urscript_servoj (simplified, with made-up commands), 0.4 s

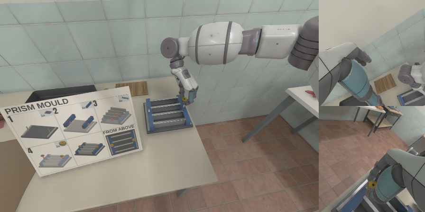R joints 119 41 -107 96 112 -107 -146, 628 -238 110, 0 0 -100, -94 -35 0, 18, tips 22 37 153, 30 76 154, 6 76 154. L joints 130 16 -59 96 69 -115 69, 664 -72 588, 0 0 -100, -100 0 0, 119, tips 22 14 152, 30 -130 154, 6 -130 154. Torso joints 459. Base. Head -11 49. Camera 203 -16 574, 65 -13 -75, -20 -98 0
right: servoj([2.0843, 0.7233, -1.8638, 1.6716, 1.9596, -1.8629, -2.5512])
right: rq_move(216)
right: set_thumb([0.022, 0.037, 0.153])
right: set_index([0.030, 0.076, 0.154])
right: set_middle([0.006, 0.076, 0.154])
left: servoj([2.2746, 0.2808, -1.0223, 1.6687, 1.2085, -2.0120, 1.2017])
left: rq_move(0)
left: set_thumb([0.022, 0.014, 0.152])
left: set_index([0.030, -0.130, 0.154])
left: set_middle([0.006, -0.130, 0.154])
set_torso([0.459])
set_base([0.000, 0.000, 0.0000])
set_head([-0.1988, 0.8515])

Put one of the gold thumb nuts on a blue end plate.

right: servoj([2.0982, 0.7199, -1.9101, 1.7084, 1.9320, -1.8432, -2.6007])
right: rq_move(249)
right: set_thumb([0.022, 0.061, 0.145])
right: set_index([0.029, 0.060, 0.149])
right: set_middle([0.007, 0.067, 0.150])
left: servoj([2.2693, 0.2810, -1.0251, 1.6694, 1.2068, -2.0093, 1.2020])
set_torso([0.461])
set_base([0.000, 0.000, -0.0001])
set_head([-0.1981, 0.8528])
